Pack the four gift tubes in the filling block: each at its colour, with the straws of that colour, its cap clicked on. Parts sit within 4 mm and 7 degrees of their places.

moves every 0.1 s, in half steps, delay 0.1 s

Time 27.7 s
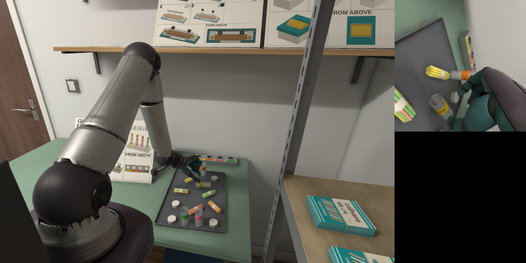C523 R501638441564576497503501600024t515520624i515574626m507543574r490540566l479539560e463509394

R499544495
R500538496502498501500
R499530497
R501518498
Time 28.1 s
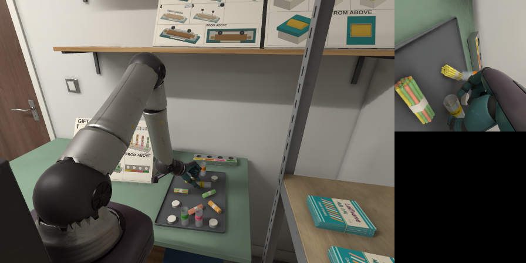C523 R501643440564577499502500600024t515520624i515574626m507543574r490540566l479539560e465515397

hold
hold
hold
Rt500505500i500493500
hold
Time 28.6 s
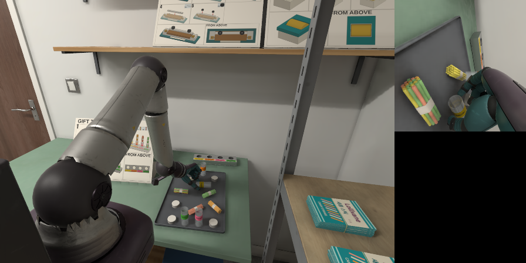C523 R501645441564577499502500600022t515521624i515572626m507543574r490540566l479539560e465516398

Rt500505500i500493499
Rt500504500i500493499
Rt500504500i500494500
Rt500500499i499500500
